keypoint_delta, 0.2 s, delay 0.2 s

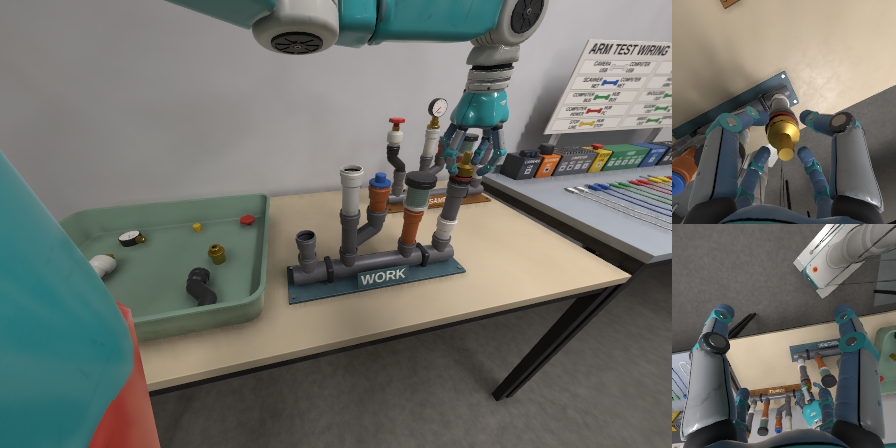R 352 -66 144, 0 100 0, -73 0 68, 126, tips 0 -73 123, 72 0 123, 0 72 123, -72 0 123. L 252 142 429, 9 99 8, 85 -12 52, 50, tips 0 32 123, 31 0 123, 0 -32 123, -32 0 123. Base. Head 43 33. Camera 395, 0 55 84, 100 0 0

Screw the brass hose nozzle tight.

R500500500t500500500i500500500m500500500r500500500 L499504499477499529521500474t500500500i501500500m500500500r500500501 B500500500
